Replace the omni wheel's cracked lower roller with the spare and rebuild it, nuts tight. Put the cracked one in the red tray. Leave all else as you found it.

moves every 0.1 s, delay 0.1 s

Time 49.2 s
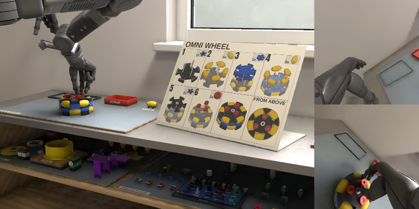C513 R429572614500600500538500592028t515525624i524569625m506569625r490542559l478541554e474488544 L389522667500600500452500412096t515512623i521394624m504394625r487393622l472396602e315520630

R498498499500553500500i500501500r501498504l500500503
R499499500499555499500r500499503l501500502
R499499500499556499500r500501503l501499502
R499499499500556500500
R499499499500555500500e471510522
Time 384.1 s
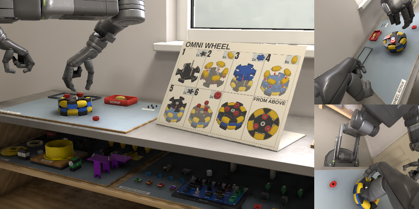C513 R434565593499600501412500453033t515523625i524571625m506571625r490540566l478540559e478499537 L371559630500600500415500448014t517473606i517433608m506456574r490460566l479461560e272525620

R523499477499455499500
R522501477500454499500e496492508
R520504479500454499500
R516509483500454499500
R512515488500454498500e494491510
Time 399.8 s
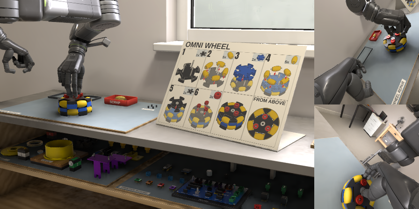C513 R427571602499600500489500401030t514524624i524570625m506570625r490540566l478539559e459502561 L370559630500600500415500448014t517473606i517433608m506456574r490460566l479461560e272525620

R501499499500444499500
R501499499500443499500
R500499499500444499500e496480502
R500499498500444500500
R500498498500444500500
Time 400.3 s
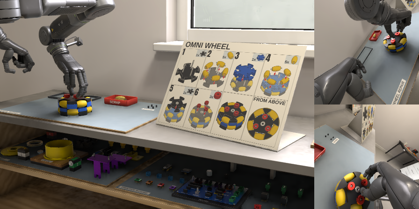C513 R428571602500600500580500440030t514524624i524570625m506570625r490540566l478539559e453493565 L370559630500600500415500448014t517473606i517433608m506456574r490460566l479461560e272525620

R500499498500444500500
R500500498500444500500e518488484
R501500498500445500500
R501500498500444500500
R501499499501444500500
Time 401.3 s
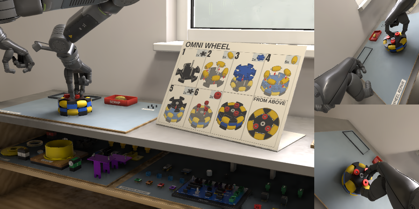C513 R427572601500600499516501599030t514524624i524570625m506570625r490540566l478539559e477484538 L370559629500600500415500448014t517473606i517433608m506456574r490460566l479461560e272524620

R501500501501463501500e508502481
R501499502501472501500e503497491
R501500501500485501500
hold
hold
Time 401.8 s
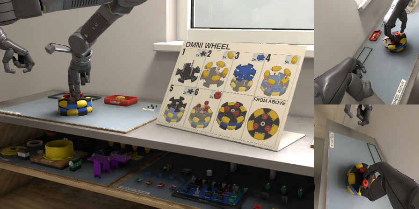C513 R428573602500600500466500594030t514524624i524570625m506569625r490540566l478539559e481484528 L371559630500600500415500448014t517473606i517433608m506456574r490460566l479461560e272525620

hold
Rt501504500i500496500m500495500
R500499500500501500500i500491500
R500498500500502500500i500496500m500495500
Rt500503500i500496500m500495500
R500499499501502500500t500503500i500497500
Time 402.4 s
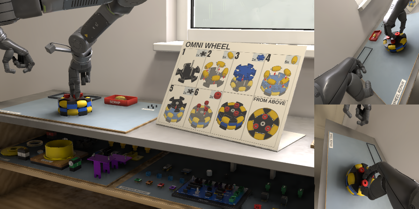C513 R428572602500600500468500595021t515528624i524564625m506564625r490540566l478539559e481484529 L371559630500600500415500448014t517473606i517433608m506456574r490460566l479461560e272525620

R500499499501502500500t500503500
R501499499500503500500t500501500i499500500
R500499499500506500500t500505498i499499499m500497498r500500499l501500499
R500499499500513500500t501510497i499496499m500495498r500500497l501500497
R500499498500522500500t500506499i500498499m500498499
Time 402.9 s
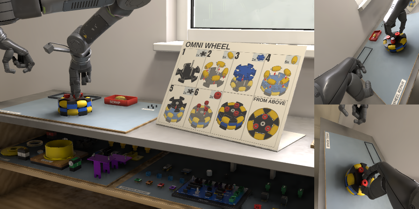C513 R428572602500600500475500597015t515530624i523562625m506560625r490540565l479539559e482486528 L370559629500600500415500448014t517473606i517433608m506456574r490460566l479461560e272525620

R500499499500532500500t501506499i500497499m500498499r500500497l501500497
R499499499500541500500m500497499r500500497
R499499499500549499500t502507498i499496499l500500498
R499499500500554499500t502508498i499495499m499496499r500500497l500500498
R499499500500557499500t502510497m499495498l500500498e474516545
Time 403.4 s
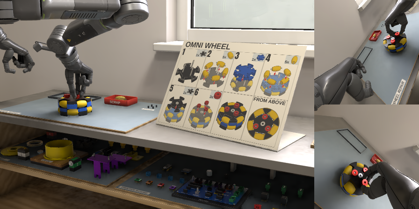C513 R428572602500600500544500590014t515531624i524562625m507560625r490540561l479540555e480497534 L371559629500600500415500448014t517473606i517433608m506456574r490460566l479461560e272525620

R499499500500556499500t502511497i499495498r500501497l500501498
R499499500500557499500t502513496i499493498m500494498l500501498e468511541
R499499500499557500500e467494540
R499499500499557500500t503513497r499501499l500501499e466477538
R499499500499557500500e467474532
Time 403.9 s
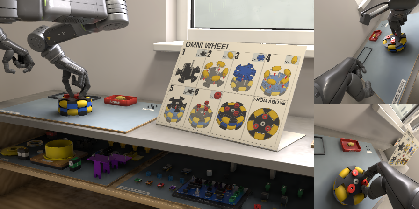C513 R428572602500600500600500509013t514532624i524560625m506559625r490541557l479541552e465502555 L371559629500600500415500448014t517473606i517433608m506456574r490460566l479461560e272525620

R499498500500556500500e473482523
R500498501500557500500t504512496r500502499e481494515
R501499501500557500500t504511497
R501499501500558501500t504509497i499494498m500494497
R500499499500557501500m500495498
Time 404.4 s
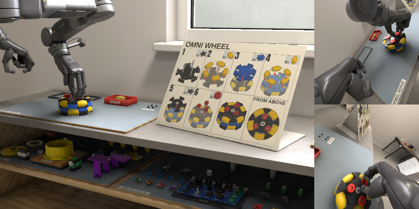C513 R428572602501600500559499419013t515532624i524561625m506559625r490543556l478541551e454497565 L370559630500600499415500448014t517473606i517433608m506456574r490460566l479461560e272525620

R501499499501556501500t502508498e509508493
R501499499501557500500t502511497i498494498e512499491
R501498500501558500500t502513496i498494498m500495498
R501498500501557501500t503514496i498493498m500494498
R502499499501557501500
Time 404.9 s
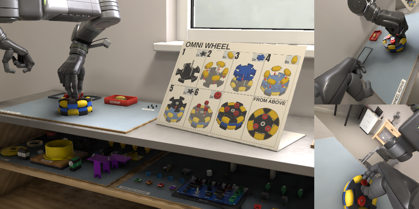C513 R428572602501600500461500408013t515531624i524561625m506559625r490543556l478541551e459500561 L370559630500600500415500448014t517473606i517433608m506456574r490460566l479461560e272525620

R502498499501557501500
R502499498501557501500
R501499498501558501500
R501498498501557500500t503512497i499493498
R501498498501552500500t503511497i499494498m499495497
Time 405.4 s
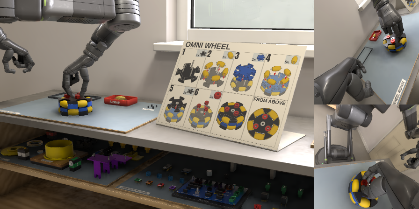C513 R428572602501600499401501486013t515531624i523561625m506558625r490543556l478541551e475502543 L370559630500600499415500448014t517473606i517433608m506456574r490460566l479461560e272525620

R500498499501547501500
R499498499501539501500t502509497i499495498m500496498
R499498499502529501500t502510497
R499498500502516501500t503512496i499494498m500495498
Rt503514496i499493498
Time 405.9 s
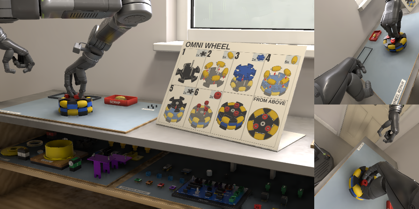C513 R428572602500600500415500552014t515531624i523561625m506558625r490543556l478541551e482497528 L371559629500600500415500448014t517473606i517433608m506456574r490460566l479461560e272525620

R499498500m500494498
Rt502514496m500495498
hold
Rt501511497i499495498m500496498
Rt500504499i500498499m500499499
R500498500500499499500t500499500i500501500m500501500
R500497500t500499500i500501500m500501500
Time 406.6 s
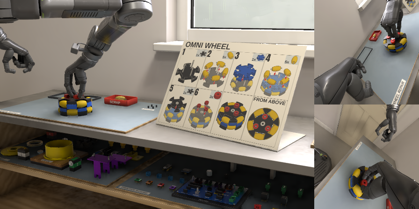C513 R428572602500600500416499554014t516530624i524561625m506558625r490543556l478541551e483496527 L371559629500600500415500448014t517473606i517433608m506456574r490460566l479461560e272525620

R500497500500498500500t500498500i500502500m500502500
R500497499500495500500t500498500i500502500m500503500
R500498498500492500500t500495500i500506500m500507500r500499501l500499501
R500498499500486500500t500495500i500506500m500509500r500500503l500499504
R500498499500478500500t500497500r500499504l500499503
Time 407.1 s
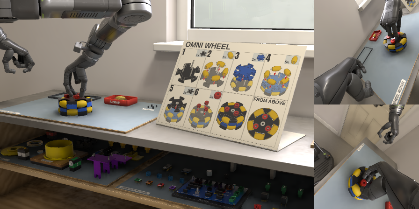C513 R428571602500600500411500546025t515525624i524566625m506564625r490542557l478541552e482496528 L371559629500600500415500448014t517473606i517433608m506456574r490460566l479461560e272525620

R500498499500467500500r500497504l501499506
R500498499500459500500r500497504l501499504
R499498500499451500500i500501500r500498504l501499504
R499498500500446499500r500500502
R499499500500444499500r500500502
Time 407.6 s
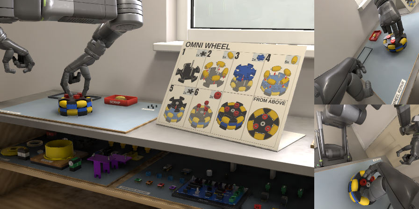C513 R428571602500600500403500477031t515524624i524569625m506569625r490539564l479539559e477502539 L371559629500600500415500448014t517473606i517433608m506456574r490460566l479461560e272525620

R499499500500443499500
R499499499499443499500r500501502
R500498499500443499500e470492532
R500499499500443499500
R500499499500444499500
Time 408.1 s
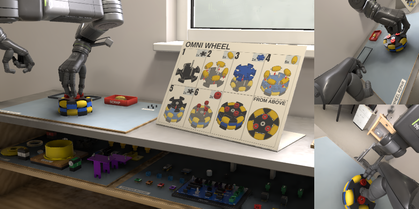C513 R428571602499600501470500405031t515524624i524570625m506569625r490540566l479539559e461501559 L370559630500600500415500448014t517473606i517433608m506456574r490460566l479461560e272525620

R500499499500444499500
R501499499500443499500
R501499499500443499500
R500499499500443499500
R500499499501444499500e502479498
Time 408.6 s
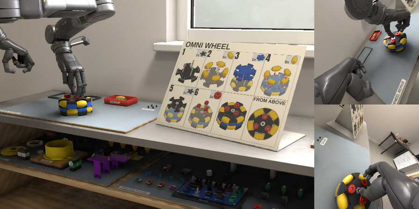C513 R428571602500600500566500425031t515524624i524570625m506569625r490540566l479539559e454496565 L370559630500600500415500448014t517473606i517433608m506456574r490460566l479461560e272525620

R500499498500444500500
R500499498500443500500
R500499498500444500500
R501500498500445500500
R501500498500444500500
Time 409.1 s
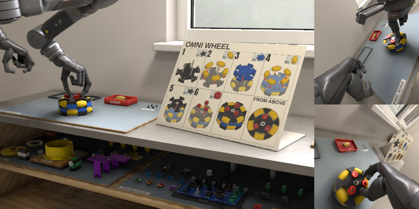C513 R428571602500600500598500518031t515524624i524570625m506569625r490540566l479539559e459486561 L370559630500600499415500448014t517473606i517433608m506456574r490460566l479461560e272525620

R501500499500444500500e525483470
R500500499500444501500e530491462
R500500498500444501500e538513450
R501500498501445501500e538522445
R503501499501448501500e529522451
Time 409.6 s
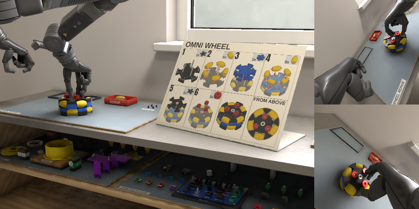C513 R427571602500600499535501594031t515524624i524570625m506569625r490540566l479539559e473482543 L370559630500600500415500448014t517473606i517433608m506456574r490460566l479461560e272524620

R503501500501454500500e518513464
R501499501501463501500e510504477
R500499501501473501500
R501500501500485501500
hold
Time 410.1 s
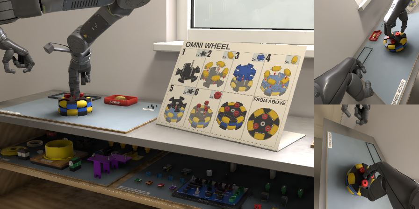C513 R428572602501600500467500594031t515524624i524570625m506569625r490540566l479539559e482486528 L371559629500600500415500448014t517473606i517433608m506456574r490460566l479461560e272525620

hold
hold
R500499499501501500500t500505500i500496500m500496500
R500499499
R500499499500501500500i500496500m500496500
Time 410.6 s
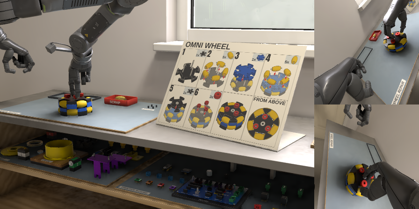C513 R428572602500600500466500594027t515526624i524568625m506567625r490540566l479539559e482485528 L371559629500600500415500448014t517473606i517433608m506456574r490460566l479461560e272525620

R500499499500502500500t500504500i500496500m500496500
R500499499500502500500i500496500m500496500
R500499499500502500500t499500500i500498500m500499500
R499499499500503500500t500503499i499500500r500500499
R499500499500506500500t500509498i499498499m500498499r500500497l500500498
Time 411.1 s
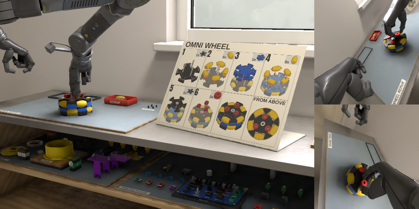C513 R428572602500600500469500595019t515528624i524563625m506563625r490540566l479539559e482486527 L371559629500600500415500448014t517473606i517433608m506456574r490460566l479461560e272525620

R499500499500513500500t501514496i499496498m500495498l501500497
R499499499500522500500r500500497
R500499500500533500500t502513497i499495499m500496499r500500497l501501497
R499499500500542499500r500500497
R499499500500549499500i499494499r500500497l500500498
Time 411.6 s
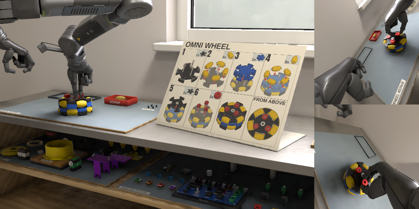C513 R428572601500600499508501600014t514532624i523562625m506560624r490540561l479540556e482493528 L371559629500600500415500448014t517473606i517433608m506456574r490460566l479461560e272525620

R499499501501554499500r500500497l500500498
R499499501501557499500t504512496l500500498e474517545
R499499501500558499500r500501498l500501498
R499499501500557500500e468505543
R499499500499556500500e466487542
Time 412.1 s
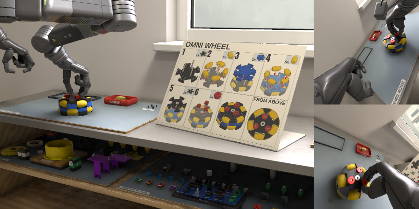C513 R428572602499600500588500548013t513533624i523562625m506560624r491541558l479540552e472503546 L370559629500600500415500448014t517473606i517433608m506456574r490460566l479461560e272524620

R499499500499557499500t505511497r499501499l500501499e465474539
R500499500499558499500e465470533
R500498500500557499500e473483523
R500498501500557500500r500501499
R501499500500557500500
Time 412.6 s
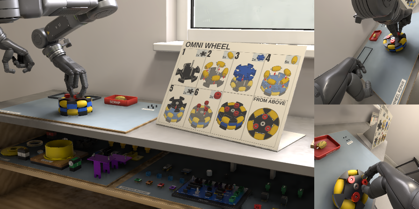C513 R428572602500600500587500450013t514533624i524562625m506560624r490542557l478541551e456494564 L370559630500600499415500448014t517473606i517433608m506456574r490460566l479461560e272525620

R501499500500557500500e496505502
R501499499500557500500
R501498499501557500500
R502499499501557501500
R502499499500558501500e520507483
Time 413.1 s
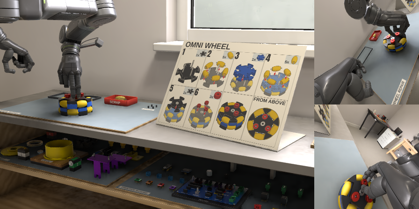C513 R428572602501600500501500400014t515533624i524562625m506560624r490542556l478541551e455499564 L370559630500600499415500448014t517473606i517433608m506456574r490460566l479461560e272525620

R501499499500557501500
R501499498500557500500
R501499498500558500500
R501498498500557501500
R501498497501557501500
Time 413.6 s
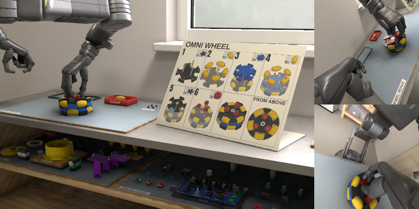C513 R428572602501600500415501447014t515532624i523562625m506560624r490542556l478541551e468502552 L370559630500600499415500448014t517473606i517433608m506456574r490460566l479461560e272525620

R501499497501557501500
R500499498501554501500
R500498498501548501500
R499498498500538501500
R499498499500528501500
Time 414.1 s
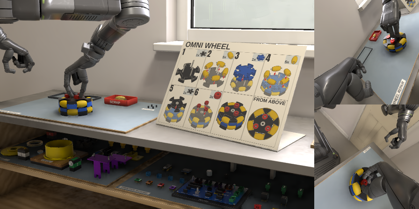C513 R428572602500600500407500537014t515533624i524562625m506560624r490542556l478541551e481499531 L371559629500600500415500448014t517473606i517433608m506456574r490460566l479461560e272525620

R498498499501516500500
R499498500501506500500
R499498500
hold
Rt502508498i499495499r500501500
Rt501503499i500498499m500499499r500501500
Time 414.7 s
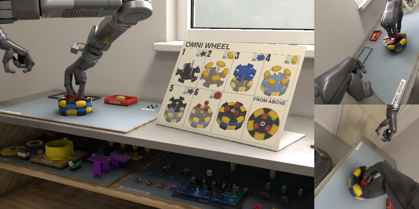C513 R428572602500600500416500554014t516532624i524562625m506560624r490542556l478541551e483495527 L371559629500600500415500448014t517473606i517433608m506456574r490460566l479461560e272525620

R500498500500499500500t500499500i500501500m500501500r500499500
Rt500499500m500502500r500499500
R500497499500498500500t500499500i500502500m500502500
R500497499500495500500t500498500i500503500m500503500
R500497499500492500500t500494500i500506500m500507501r500500501l500499501
R499498499500486500500m500507501r500498503l500499504
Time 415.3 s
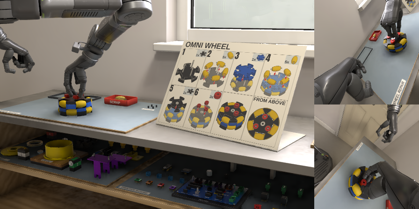C513 R428572602500600500414500551019t516530624i524565625m506562624r490542556l478541551e483496527 L371559629500600500415500448014t517473606i517433608m506456574r490460566l479461560e272525620

R500499499500478500500r500499506l500499503
R500499499500467499500r500499504l501499506
R500498499500459499500m500501500r500500503
R499497500500451500500m500501500r500500502l501499504
R499498500500446500500r500500502l500500502
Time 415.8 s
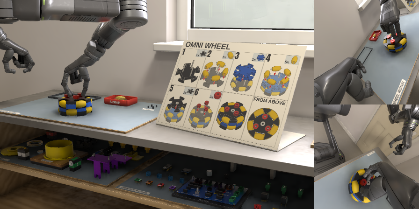C513 R428571602501600500400501505030t516524624i524570625m506569625r490540562l479539558e479500535 L371559629500600500415500448014t517473606i517433608m506456574r490460566l479461560e272525620

R499498500500444500500r500500502l500500501
R500499499499444499500r500500502
R500499499499444499500r500500502
R500499499500443499500
R500499499500444499500
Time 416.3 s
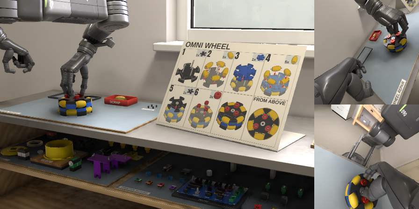C513 R428571602499600500442500418031t515524624i524570625m506570625r490540565l479539559e464502556 L370559630500600500415500448014t517473606i517433608m506456574r490460566l479461560e272525620

R500499499500443499500e477489521
R500499499500443499500
R500499499501444499500
R500499499501443499500
R500499499500443499500
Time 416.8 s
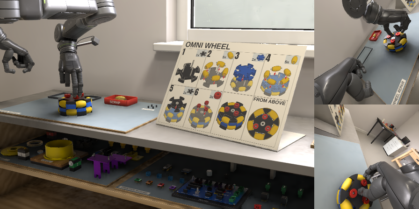C513 R428571602499600500540500408031t515524624i524570625m506570625r490540566l479539559e455497565 L370559630500600499415500448014t517473606i517433608m506456574r490460566l479461560e272525620

R500499499500444499500
R500499499500445500500e506480494
R500500498500444500500
R501500498500444500500
R501500498500444500500
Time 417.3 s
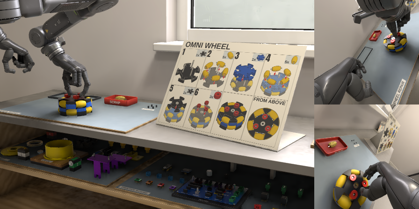C513 R428571602500600500599500487031t515524624i524570625m506570625r490540566l479539559e457488562 L370559630500600500415500448014t517473606i517433608m506456574r490460566l479461560e272525620

R501499498500444500500
R500500498500444500500e523481471
R500500498500444501500e528493463
R500500499500445501500e539513450
R502501499500446501500e539523445
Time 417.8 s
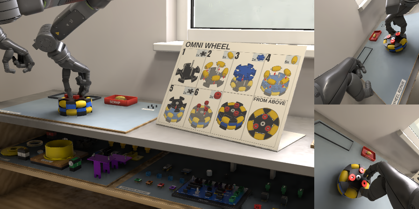C513 R427571602500600499561500579031t516524624i524570625m506570625r490540566l479539559e469480548 L370559630500600500415500448014t517473606i517433608m506456574r490460566l479461560e272524620

R503500499501448501500e529522450
R502500500501453501500e518510464
R501499501501463501500e509503479
R501500501501473501500
R501499501501485501500
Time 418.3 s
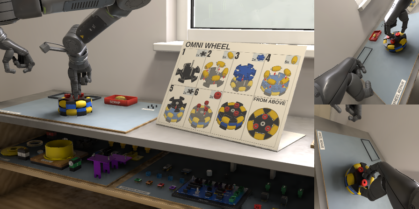C513 R428572601501600499479501598031t516524624i524570625m506570625r490540566l479539559e482487528 L371559629500600500415500448014t517473606i517433608m506456574r490460566l479461560e272525620

hold
R500499500
hold
Rt499502500i500497500m500498500
R500499499t499504500i500495500m500495500
R500499499500501500500i500495500
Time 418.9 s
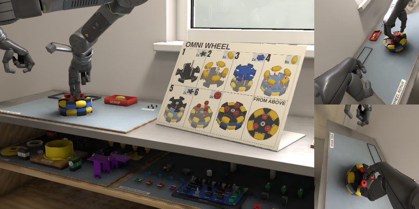C513 R428572602500600500466500594030t515524624i524569625m506569625r490540566l479539559e482485528 L371559629500600500415500448014t517473606i517433608m506456574r490460566l479461560e272525620

Rt500504500i500495500m500495500
R499499498500502500500t500504500i500495500m500495500
Rt500504500
R499499499500502500500t501502499i500499499m500500499
R499499499500503500500t501506498i499497499m500499499r500500498l500500498
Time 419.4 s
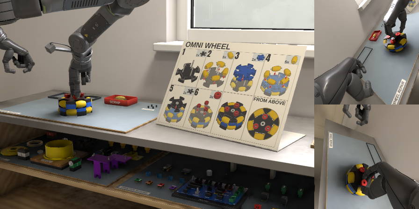C513 R428572602500600500468500595017t514529624i524562626m506561625r490540566l479539559e482485527 L371559629500600500415500448014t517473606i517433608m506456574r490460566l479461560e272525620

R499499499501506500500t502511497i499495498m500497498r500500497
R499499499500513500500l501500497
R499499499500522500500t502512497i499494498m500496499r500500497
R499499499500533500500i499493498r500500497l501501498
R499499499500542499500t504512497m499496499r500500497l500500498
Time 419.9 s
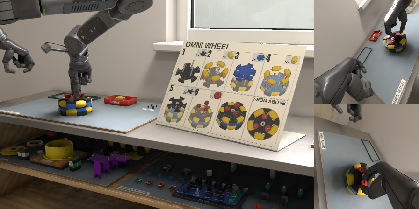C513 R428572601500600500487500599014t513532624i524561625m507559624r490540563l479539557e483490527 L371559629500600500415500448014t517473606i517433608m506456574r490460566l479461560e272525620

R498499500500549499500r500500497l500500498
R498499500501554499500i499493498l500500498
R498499500501557500500r500501497l500501498e473517545
R499499500500558500500
R499499501499557499500e467505544
